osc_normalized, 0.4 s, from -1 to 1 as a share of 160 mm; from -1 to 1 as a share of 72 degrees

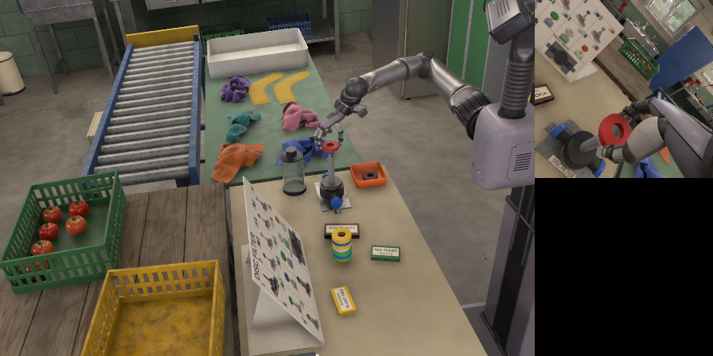R 493 -274 211, 0 11 -99, 100 1 0, 49, tips 13 9 105, 20 70 106, 5 70 105, -8 36 47. Base. Camera 750 1170 1093, -2 -83 -56, -99 10 -10

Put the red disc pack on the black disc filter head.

[-0.002, -0.002, -0.110, 0.000, 0.000, 0.000, 0.16, 0.000, 0.000, 0.000, 0.000, 0.000, 0.000, 0.000, 0.000, 0.000, 0.000, 0.000, 0.000, 0.000, 0.000, 0.000]
